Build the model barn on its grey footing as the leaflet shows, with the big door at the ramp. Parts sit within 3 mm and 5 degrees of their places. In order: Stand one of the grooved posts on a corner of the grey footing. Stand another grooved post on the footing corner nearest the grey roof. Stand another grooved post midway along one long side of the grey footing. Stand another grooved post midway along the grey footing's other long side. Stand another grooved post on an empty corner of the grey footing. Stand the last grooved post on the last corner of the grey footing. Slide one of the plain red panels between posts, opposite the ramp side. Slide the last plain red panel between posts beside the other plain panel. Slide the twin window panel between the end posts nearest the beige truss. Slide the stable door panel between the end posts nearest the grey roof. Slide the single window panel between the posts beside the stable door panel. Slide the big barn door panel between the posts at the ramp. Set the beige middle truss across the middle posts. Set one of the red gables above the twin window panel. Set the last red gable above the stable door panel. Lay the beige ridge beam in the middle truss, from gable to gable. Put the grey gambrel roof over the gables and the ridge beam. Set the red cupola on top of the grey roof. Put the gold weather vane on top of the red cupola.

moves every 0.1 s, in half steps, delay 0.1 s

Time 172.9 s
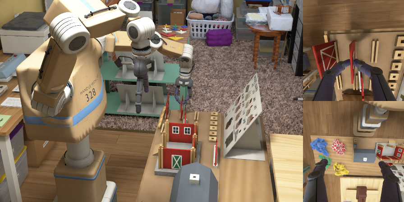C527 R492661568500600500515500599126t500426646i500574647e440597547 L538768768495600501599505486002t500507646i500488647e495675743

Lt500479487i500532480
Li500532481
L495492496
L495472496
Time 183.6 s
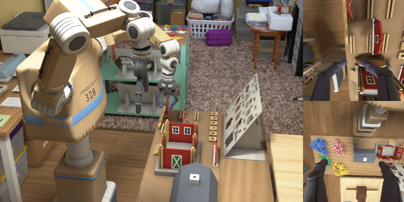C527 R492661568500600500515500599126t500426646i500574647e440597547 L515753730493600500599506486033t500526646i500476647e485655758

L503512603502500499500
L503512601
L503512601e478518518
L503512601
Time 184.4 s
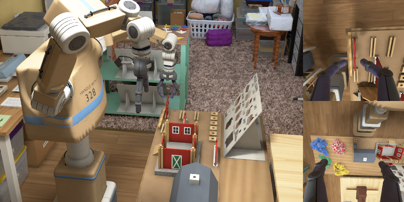C527 R492661568500600500515500599126t500426646i500574647e440597547 L517759771495600500599505486033t500526646i500476647e474661768

hold
hold
hold
hold
hold
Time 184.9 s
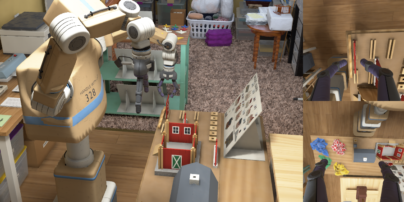C527 R492661568500600500515500599126t500426646i500574647e440597547 L517759772495600500599505486033t500526646i500476647e474661768

L497496495
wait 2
L497496497
hold
L499498498t500495500i500506500
L501514498
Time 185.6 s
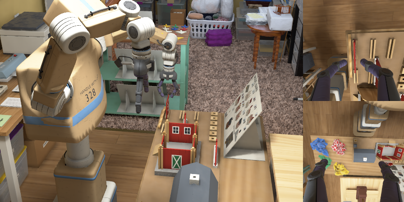C527 R492661568500600500515500599126t500426646i500574647e440597547 L517759771495600500599505486033t500526646i500476647e474661768

L502530499t500495500i500506500
L502536501502500501500t500495500i500506500
L498532499t500495500i500506500
L497516497500500500500t500495500i500506500
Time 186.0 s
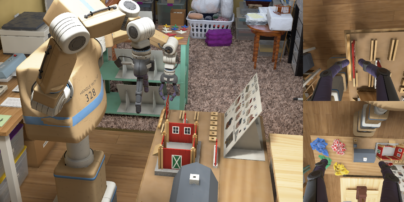C527 R492661568500600500515500599126t500426646i500574647e440597547 L518765771494600501599506486020t500519646i500482647e477664766

L496502499t500495500i500506500
Lt500495500i500506500
Lt500495500i500506500
Lt500495500i500506500
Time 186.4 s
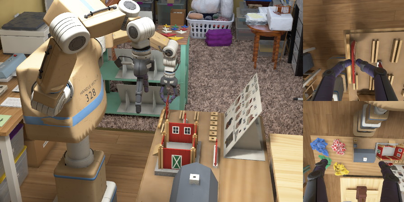C527 R492661568500600500515500599126t500426646i500574647e440597547 L518768771494600501599506486007t500513646i500490647e478665765

Lt500497500i500502500
Lt500492496i500514493
Lt500484491i500526485
Lt500478486i500534477
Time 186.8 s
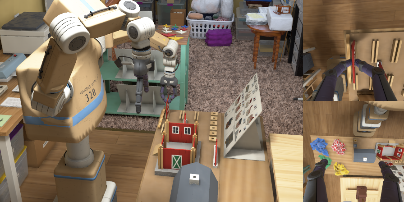C527 R492661568500600500515500599126t500426646i500574647e440597547 L518768771494600501599506486000t500509646i500493647e478665765

Lt500478487
hold
L499496498t500479488
hold
L497492497
L497476497
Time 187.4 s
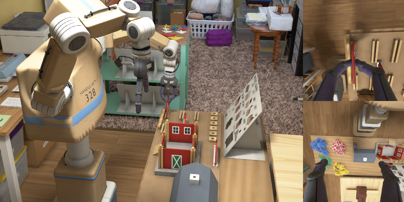C527 R492661568500600500515500599126t500426646i500574647e440597547 L518768771494600501599506486000t500508645i500493646e478665765

L499456498
L498440493
L496434484
L496432465
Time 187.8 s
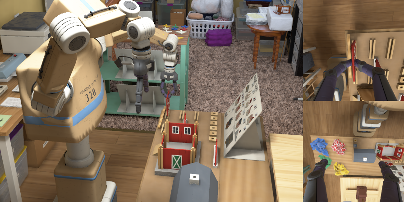C527 R492661568500600500515500599126t500426646i500574647e440597547 L518759771495600501599505486000t500508645i500493646e475662767

L495434446
L493440425
L494448408
L493454402e525470480
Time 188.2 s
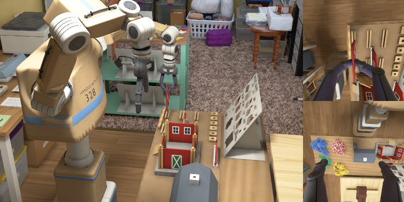C527 R492661568500600500515500599126t500426646i500574647e440597547 L517746758495600501599505486000t500508645i500493646e472657769

L492456400e534460470
L492454400e534462468
L490452399e539460459
L490454399e541456452
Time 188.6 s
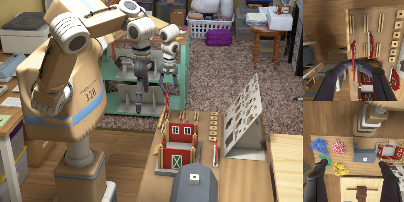C527 R492661568500600500515500599126t500426646i500574647e440597547 L516736737495600502599505486000t500508645i500493646e477650764

L492456400e540458449
L491460395e543458438
L491470395499500504500e543460433
L490486393
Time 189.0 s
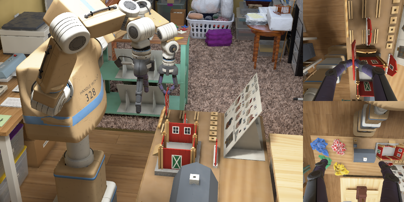C527 R492661568500600500515500599126t500426646i500574647e440597547 L515728715495600502599505486000t500508645i500493646e485640754

L492500393
L492500393
L492496400
L493498425
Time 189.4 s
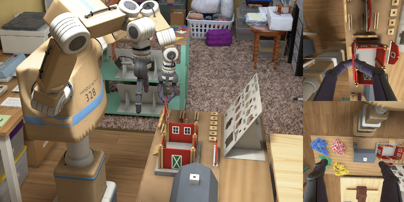C527 R492661568500600500515500599126t500426646i500574647e440597547 L514727692494600502599507486000t500508645i500493646e495637737

L494506450
L495508474
L496508493
L498506501498500499500
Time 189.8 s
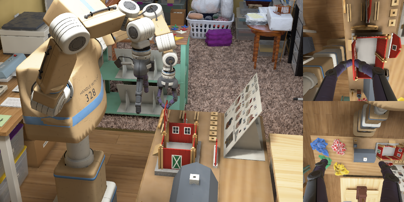C527 R492661568500600500515500599126t500426646i500574647e440597547 L514729683493600502599507486000t500508645i500493646e499638728

L499504502
hold
hold
hold
hold
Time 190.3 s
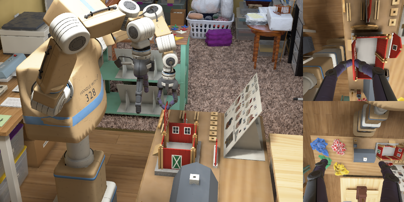C527 R492661568500600500515500599126t500426646i500574647e440597547 L514730683493600501599507486000t500508645i500493646e500639728

hold
L495498503
hold
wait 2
L498474499
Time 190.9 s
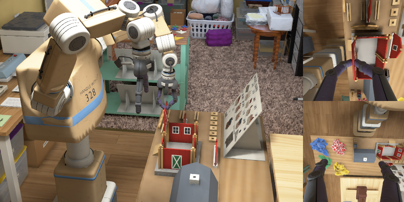C527 R492661568500600500515500599126t500426646i500574647e440597547 L513730683493600501599507486000t500508645i500493646e500639728

L500456500
L507466496
L519486487e503488476
L544504471499500502500
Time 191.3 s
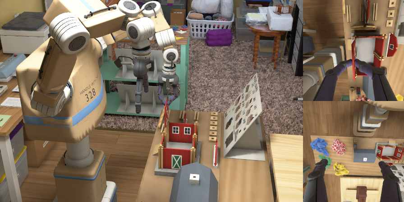C527 R492661568500600500515500599126t500426646i500574647e440597547 L515724683494600501599507486000t500508645i500493646e498636728

L566512459t500480489i500534477
L561510462
L546508472
L520522487
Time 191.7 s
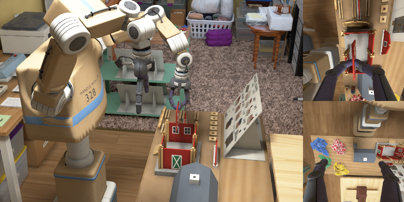C527 R492661568500600500515500599126t500426646i500574647e440597547 L528727675492600501599508486000t500508645i500493646e502637716

L502540499
L498550501
L498558501
L498558499
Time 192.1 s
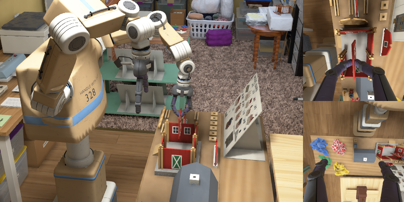C527 R492661568500600500515500599126t500426646i500574647e440597547 L530738674492600501599508486000t500508645i500493646e504645713

L498558501500500500500
L498558501
L496556501
L498550499
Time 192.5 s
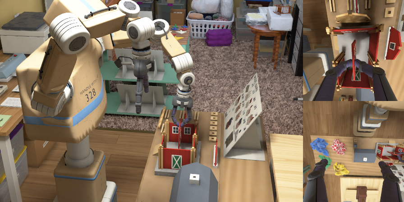C527 R492661568500600500515500599126t500426646i500574647e440597547 L530749674492600501599508486000t500508645i500493646e506651711

L498544501
L498530501
L498518501
L496512499
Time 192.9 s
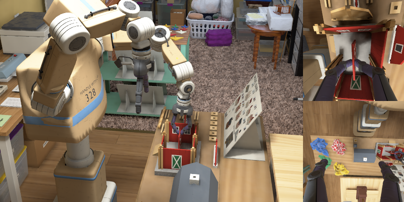C527 R492661568500600500515500599126t500426646i500574647e440597547 L530759674492600501599508486000t500508645i500493646e506659709

L496510499
L498506501
hold
hold
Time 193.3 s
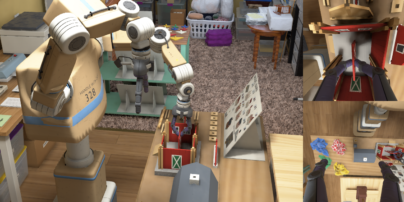C527 R492661568500600500515500599126t500426646i500574647e440597547 L530760674492600500599508486000t500508645i500493646e506660709

Lt500485492i500527484
Lt500495498i500510496
Lt500501500i500499500
Lt500503500i500497500
Lt500505500i500496500
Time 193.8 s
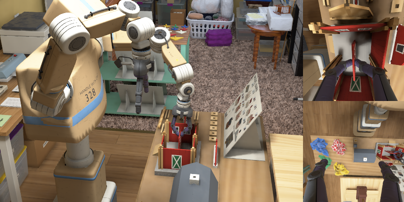C527 R492661568500600500515500599126t500426646i500574647e440597547 L530760674492600500599508486001t500509645i500492647e506660709

Lt500508500i500492499
Lt500505501i500493500
Lt500502501i500496500
hold
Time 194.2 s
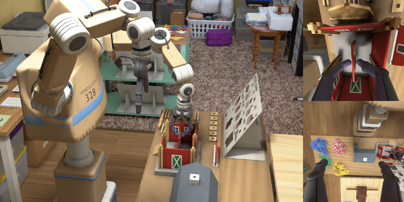C527 R492661568500600500515500599126t500426646i500574647e440597547 L530761674492600501599508486015t500517646i500485646e506660709

hold
hold
hold
hold
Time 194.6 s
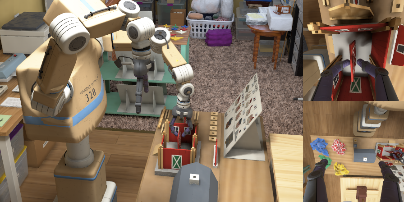C527 R492661568500600500515500599126t500426646i500574647e440597547 L530761674492600501599508486016t500517646i500484646e506660709

L498502501499500498500
L499506502500500494500
L498504501
L498500499
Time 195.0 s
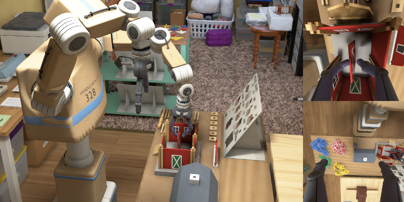C527 R492661568500600500515500599126t500426646i500574647e440597547 L530762674494600500599506486016t500517646i500484646e506660710

hold
hold
Lt500494500i500504500
hold
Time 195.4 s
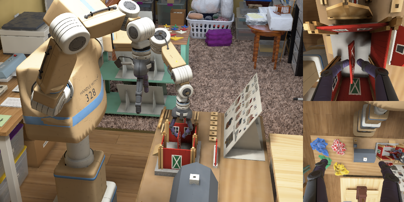C527 R492661568500600500515500599126t500426646i500574647e440597547 L530762674495600501599505486015t500516646i500484646e506661710

Lt500494500i500505500
Lt500494500i500505500
Lt500495500i500505500
Lt500499500i500501500
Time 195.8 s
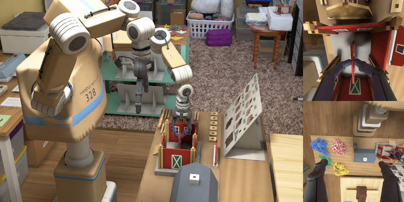C527 R492661568500600500515500599126t500426646i500574647e440597547 L530762674495600501599505486003t500509647i500489647e506661710

Lt500492496i500513494
Lt500483490i500525486
Lt500477486i500532479
Lt500479487i500531480
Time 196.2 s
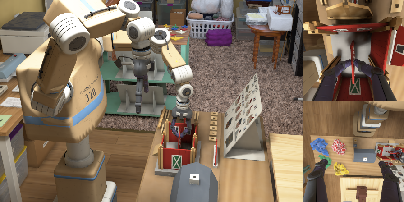C527 R492661568500600500515500599126t500426646i500574647e440597547 L530762674495600501599505486000t500507645i500491646e506661710

Lt500479488i500532481
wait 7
L498494501
L498476501
L498454501
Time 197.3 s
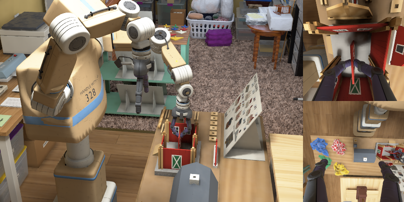C527 R492661568500600500515500599126t500426646i500574647e440597547 L530761674495600501599505486000t500506645i500491646e506661710

L496442501e497458503
L496438501
L498438501
L498438499
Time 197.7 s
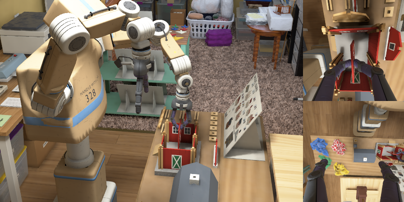C527 R492661568500600500515500599126t500426646i500574647e440597547 L530749674495600500599505486000t500506645i500491646e506652712

L496438501
L494436505
L481434509501500502500
L465434519
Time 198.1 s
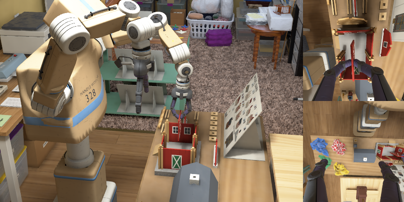C527 R492661568500600500515500599126t500426646i500574647e440597548 L529736675495600500599505486000t500506645i500491646e504644714

L438448534
L422470544501500502500
L435492535
L462504522
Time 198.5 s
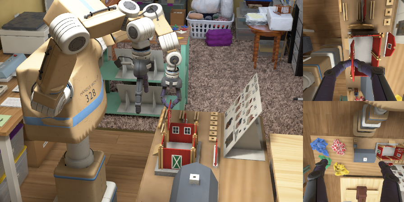C527 R491661568500600500515500599126t500426646i500574647e440597547 L515727682495600501599505486000t500506645i500491646e499637727

L483510508i500532479
L493510502
L496508499
L498504499
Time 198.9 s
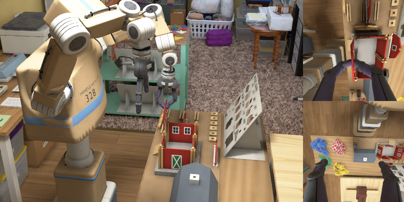C527 R492661568500600500515500599126t500426646i500574647e440597548 L514729683494600501599506486000t500506645i500491646e499638728

hold
hold
hold
L498490501496500499500
L499484504495500496500e493490517
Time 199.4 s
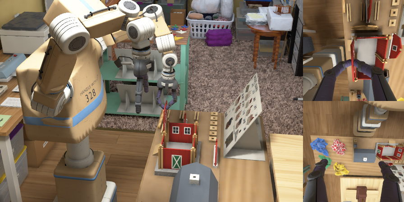C527 R492661568500600500515500599126t500426646i500574647e440597548 L514730683494600501599506486000t500506645i500491646e499639729

L499486504e495488511
L498494501498500499500
hold
hold
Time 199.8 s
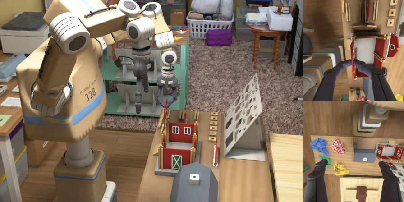C527 R492661568500600500515500599126t500426646i500574647e440597547 L514728684495600498599504486000t500506645i500491646e498637731

hold
L496500499
L496504499
L496510499
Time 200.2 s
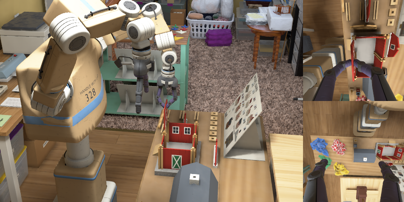C527 R492661568500600500515500599126t500426646i500574647e440597547 L514729684495600498599505486000t500506645i500491646e498638731

L498514499
L498516499
L498516499
L496516499
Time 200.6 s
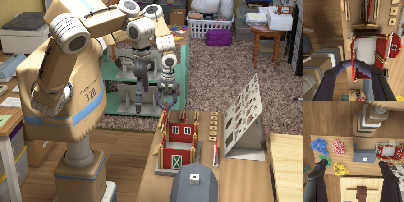C527 R492661568500600500515500599126t500426646i500574647e440597547 L514733684495600498599505486000t500506645i500491646e500640730

L496514499
L498508501
hold
hold
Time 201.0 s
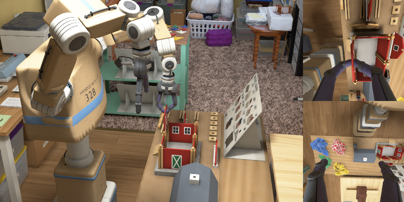C527 R492661568500600500515500599126t500426646i500574647e440597547 L514735684495600498599505486000t500506645i500491646e500642730

hold
L496516499
L496536499
L498546499
L498546499
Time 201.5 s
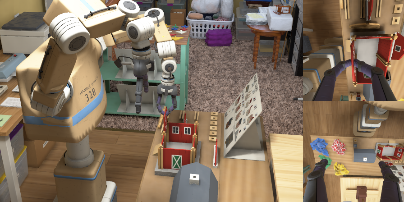C527 R492661568500600500515500599126t500426646i500574647e440597547 L514739684495600499599505486000t500506645i500491646e501645730

L496550501
L498548499
L498546499
L498544499
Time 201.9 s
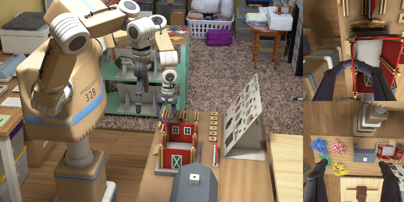C527 R492661568500600500515500599126t500426646i500574647e440597547 L514750684495600499599505486000t500506645i500491646e503652728

L496532501e504518493
L496522501
L498518499
L498514499
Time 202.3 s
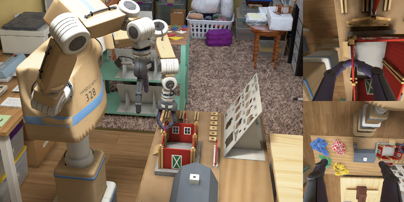C527 R492661568500600500515500599126t500426646i500574647e440597547 L514759684495600498599505486000t500506645i500491646e504657726

L498508499t500480489i500533479
hold
hold
Lt500490495i500518491
Lt500499500i500501500
